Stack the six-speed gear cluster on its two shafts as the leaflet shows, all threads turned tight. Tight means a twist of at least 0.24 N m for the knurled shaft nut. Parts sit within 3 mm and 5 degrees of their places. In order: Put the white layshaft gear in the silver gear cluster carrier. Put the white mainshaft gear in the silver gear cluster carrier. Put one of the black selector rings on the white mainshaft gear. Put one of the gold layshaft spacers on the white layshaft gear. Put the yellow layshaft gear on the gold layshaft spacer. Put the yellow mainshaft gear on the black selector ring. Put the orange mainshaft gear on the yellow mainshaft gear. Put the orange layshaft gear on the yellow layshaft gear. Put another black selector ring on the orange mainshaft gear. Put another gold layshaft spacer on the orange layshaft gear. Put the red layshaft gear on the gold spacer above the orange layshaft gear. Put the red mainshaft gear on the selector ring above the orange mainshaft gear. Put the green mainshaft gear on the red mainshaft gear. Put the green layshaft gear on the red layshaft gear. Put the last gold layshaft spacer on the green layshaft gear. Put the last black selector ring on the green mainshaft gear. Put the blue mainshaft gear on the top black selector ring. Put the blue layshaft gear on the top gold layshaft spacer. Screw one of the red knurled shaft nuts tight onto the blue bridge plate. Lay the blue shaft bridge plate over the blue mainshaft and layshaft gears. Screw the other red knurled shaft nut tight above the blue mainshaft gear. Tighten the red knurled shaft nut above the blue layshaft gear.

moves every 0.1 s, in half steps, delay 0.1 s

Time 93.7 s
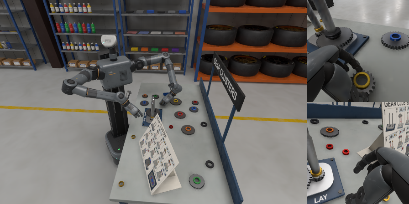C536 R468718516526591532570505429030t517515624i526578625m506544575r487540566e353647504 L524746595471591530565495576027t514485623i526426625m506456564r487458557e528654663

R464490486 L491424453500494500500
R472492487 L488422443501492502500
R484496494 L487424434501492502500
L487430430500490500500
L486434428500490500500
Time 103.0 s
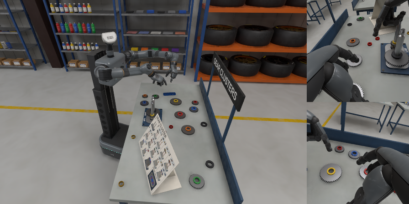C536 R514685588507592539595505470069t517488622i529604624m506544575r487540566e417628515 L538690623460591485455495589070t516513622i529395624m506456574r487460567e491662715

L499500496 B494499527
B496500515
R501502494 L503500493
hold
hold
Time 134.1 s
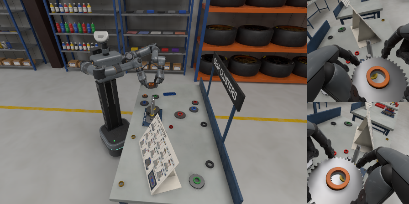C536 R485687582535593504505503400051t509501623i528591625m506545564r486543556e394644551 L505686586464593491469497595053t510501624i528408625m506455563r486457556e499642701

hold
hold
hold
hold
R509488492 L479496483
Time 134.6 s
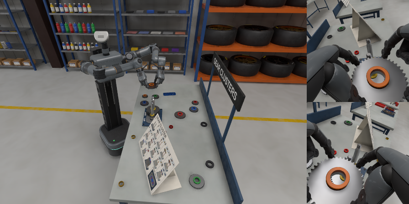C536 R486687582535594505505503400051t509501623i528591625m506545564r486543556e394644552 L506687586464593492468496595053t510501624i528408625m506455563r486457556e499642702

R514490471502496496500 L486498464501506502500
R519494453 L491500446
R520494443503496498500 L491502436502504503500
R518490440505496497500 L489500433502504503500
R516488441 L486496432503506501500
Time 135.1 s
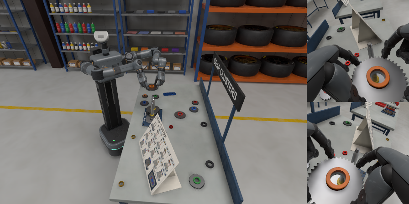C536 R487687573535594506505504400051t509501623i528591625m506545564r486543556e390645549 L507687577464593493468495595053t510501624i528408625m506455563r486457556e504651692

R517488443502496496500e483494489 L487496434503506501500
R519488446503496498500 L488498438
R518494459 L487502448
R516502470 L486508461
R514514486501496494500 L483518478
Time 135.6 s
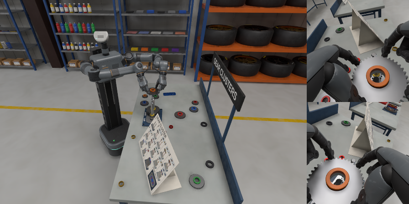C536 R489687557534594509505508400051t509501623i528591625m506545564r486543556e386645546 L509688560463593496469492595053t510500624i528408625m506455563r486457556e507659674

R511524498 L479528487
R509528503 L478532493
R509526506 L478530496499506503500
R510524508 L479528497
R510522508 L479528497
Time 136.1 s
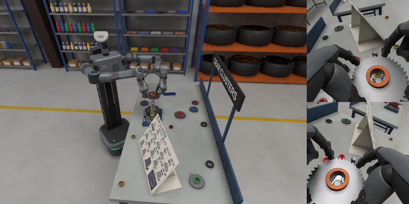C536 R490696553534593509505508400051t509501623i528590625m506545564r486543556e385650545 L510696557463593496469492595053t510500624i528408625m506455563r486457556e507662671

R509518506 L476524497e500502500
R509516506e503504501 L476520497e500500500
R509514506 L478518496e499508498
R509516506 L479520497e499510498
R510522508 L477526498e499512498
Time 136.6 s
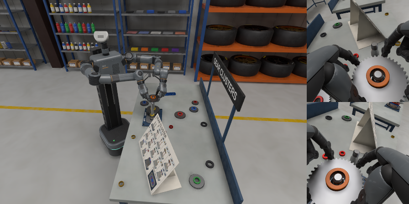C536 R490703553534593509505508400051t509500623i528590625m506545564r486543556e385653545 L510704557463593496469492595052t510500624i528408625m506455563r486457556e507664672

R511530505 L478536496e498520497
R511540505 L479544494e497524495
R509548506t508518501i499483500 L479552497e496524498
R509554506 L478558496e496524498
R511556505 L478560496
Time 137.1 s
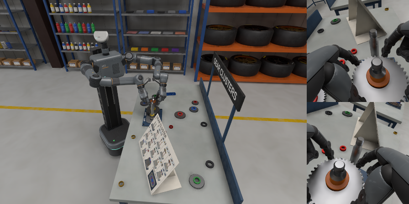C536 R489715553534593509505508400051t509500623i528590625m506545564r486543556e385658545 L510715557463593496469491595052t510500624i528408625m506455563r486457556e506669672

R511548505 L478554496
R511536505t508516501i499484500 L479544497
R509524506i499485500 L478530496
R509514506t508516502 L478518496
Rt508515502i499486501 L479508497
